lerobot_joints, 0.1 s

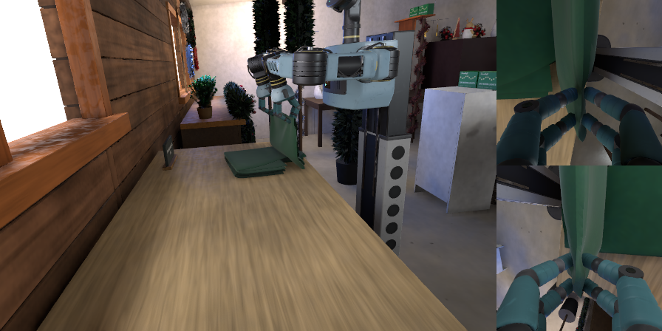R joints 108 62 -104 129 111 -94 62, 313 -206 194, -27 -2 -96, 96 7 -27, 2, tips 18 -11 129, 19 8 128, -19 10 128, -19 -12 129. L joints 91 21 -86 112 -72 92 -84, 300 -2 194, -27 -2 -96, -96 -7 27, 3, tips 19 11 129, 19 -8 128, -19 -10 129, -19 10 128. Torso joints 694. Base. Camera 674 1158 412, -16 -94 -31, -98 19 -6
{"right_j1.pos": 107.7, "right_j2.pos": 61.8, "right_j3.pos": -103.7, "right_j4.pos": 128.7, "right_j5.pos": 111.2, "right_j6.pos": -94.1, "right_j7.pos": 61.8, "right_grip.pos": 2, "right_thumb_x.pos": 18.2, "right_thumb_y.pos": -10.6, "right_thumb_z.pos": 128.8, "right_index_x.pos": 18.6, "right_index_y.pos": 7.9, "right_index_z.pos": 127.9, "right_middle_x.pos": -18.6, "right_middle_y.pos": 9.5, "right_middle_z.pos": 128.4, "right_ring_x.pos": -18.6, "right_ring_y.pos": -11.5, "right_ring_z.pos": 129.3, "left_j1.pos": 91.1, "left_j2.pos": 20.9, "left_j3.pos": -86.4, "left_j4.pos": 112.3, "left_j5.pos": -72.1, "left_j6.pos": 91.6, "left_j7.pos": -83.8, "left_grip.pos": 3, "left_thumb_x.pos": 19.2, "left_thumb_y.pos": 11.5, "left_thumb_z.pos": 128.9, "left_index_x.pos": 18.6, "left_index_y.pos": -8.2, "left_index_z.pos": 127.6, "left_middle_x.pos": -18.6, "left_middle_y.pos": -9.6, "left_middle_z.pos": 128.6, "left_ring_x.pos": -18.6, "left_ring_y.pos": 9.7, "left_ring_z.pos": 128.4, "t1.pos": 693.9, "forward.pos": 0.0, "left.pos": 0.0, "turn_left.pos": 0.0}

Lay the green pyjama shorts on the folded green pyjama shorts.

{"right_j1.pos": 106.2, "right_j2.pos": 58.7, "right_j3.pos": -104.1, "right_j4.pos": 122.8, "right_j5.pos": 110.6, "right_j6.pos": -93.6, "right_j7.pos": 58.7, "right_grip.pos": 0, "right_thumb_x.pos": 18.5, "right_thumb_y.pos": 5.8, "right_thumb_z.pos": 120.7, "right_index_x.pos": 18.6, "right_index_y.pos": -16.2, "right_index_z.pos": 113.5, "right_middle_x.pos": -18.6, "right_middle_y.pos": -16.2, "right_middle_z.pos": 113.3, "right_ring_x.pos": -18.6, "right_ring_y.pos": 16.0, "right_ring_z.pos": 113.3, "left_j1.pos": 90.4, "left_j2.pos": 20.8, "left_j3.pos": -87.1, "left_j4.pos": 107.6, "left_j5.pos": -72.9, "left_j6.pos": 92.6, "left_j7.pos": -88.3, "left_grip.pos": 0, "left_thumb_x.pos": 18.6, "left_thumb_y.pos": -6.3, "left_thumb_z.pos": 119.9, "left_index_x.pos": 18.6, "left_index_y.pos": 15.7, "left_index_z.pos": 113.7, "left_middle_x.pos": -18.6, "left_middle_y.pos": 15.4, "left_middle_z.pos": 113.5, "left_ring_x.pos": -18.6, "left_ring_y.pos": -15.5, "left_ring_z.pos": 113.4, "t1.pos": 693.8, "forward.pos": 0.0, "left.pos": 0.1, "turn_left.pos": 0.0}
